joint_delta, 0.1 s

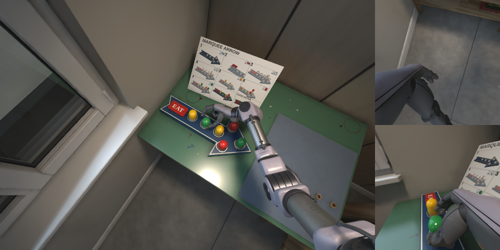R joints 15 13 68 67 -60 -21, 522 -205 908, -12 68 -73, 98 21 3, 52, tips 15 13 124, 24 81 125, 5 81 125, -11 40 66, -27 38 59. L joints -34 0 51 6 -32 0, -167 256 660, -79 -9 -61, -61 -3 79, 96, tips 15 12 123, 26 -105 124, 5 -106 125, -16 -106 122, -40 -102 103. Torso joints 646. Base. Camera 214 -15 1733, 35 -10 -93, -27 -96 0

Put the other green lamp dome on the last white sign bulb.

R443495648419475596499t500500500i500500500m500500500r500500500l500500500 Lt500500500i500500500m500500500 B500500500
